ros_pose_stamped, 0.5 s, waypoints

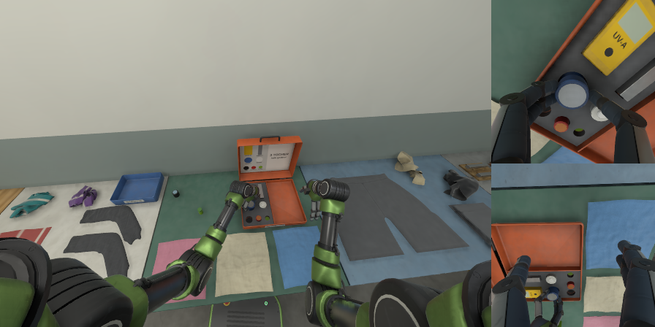R 508 -280 183, 0 0 -100, -98 -21 0, 126, tips 0 -75 146, 12 74 147, -12 74 147. L 565 -8 50, 0 1 -100, 68 -73 0, 43, tips 0 30 145, 12 -30 146, -12 -30 147. Base. Camera 113 2 900, 67 3 -74, 4 -100 0
right_pose: {position: {x: 0.5077, y: -0.2804, z: 0.1833}, orientation: {x: 0.776, y: -0.630, z: -0.002, w: 0.000}}
right_gripper: {position: 0.1261}
right_thumb: {thumb_x: 0.0000, thumb_y: -0.0749, thumb_z: 0.1456}
right_index: {index_x: 0.0115, index_y: 0.0736, index_z: 0.1467}
right_middle: {middle_x: -0.0115, middle_y: 0.0736, middle_z: 0.1467}
left_pose: {position: {x: 0.5647, y: -0.0079, z: 0.0504}, orientation: {x: -0.931, y: -0.366, z: -0.002, w: 0.003}}
left_gripper: {position: 0.0427}
left_thumb: {thumb_x: 0.0000, thumb_y: 0.0302, thumb_z: 0.1449}
left_index: {index_x: 0.0115, index_y: -0.0296, index_z: 0.1462}
left_middle: {middle_x: -0.0115, middle_y: -0.0298, middle_z: 0.1465}
base: {forward: 0.0000, left: 0.0000, turn_left: 0.000}

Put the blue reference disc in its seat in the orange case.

right_pose: {position: {x: 0.5077, y: -0.2803, z: 0.1833}, orientation: {x: 0.776, y: -0.630, z: -0.002, w: 0.001}}
left_pose: {position: {x: 0.5649, y: -0.0075, z: 0.0440}, orientation: {x: -0.931, y: -0.366, z: -0.002, w: 0.001}}
left_gripper: {position: 0.0278}
left_thumb: {thumb_x: 0.0000, thumb_y: 0.0192, thumb_z: 0.1427}
left_index: {index_x: 0.0115, index_y: -0.0200, index_z: 0.1443}
left_middle: {middle_x: -0.0115, middle_y: -0.0211, middle_z: 0.1449}
base: {forward: -0.0002, left: 0.0000, turn_left: 0.000}
